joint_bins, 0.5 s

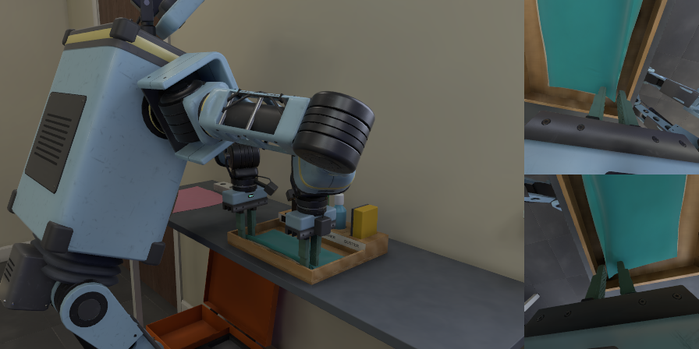R joints -40 92 32 139 -113 68 -35, 275 -362 34, 0 3 -100, 100 0 0, 21. L joints 98 -10 -102 100 -108 83 23, 276 -134 34, 1 -3 -100, -100 0 -1, 21. Torso joints 438. Base. Camera -398 -1013 452, 62 75 -23, 77 -64 0

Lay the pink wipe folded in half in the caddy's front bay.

148 111 143 140 149 160 119 48 140 129 143 137 141 140 131 48 128 128 128 128
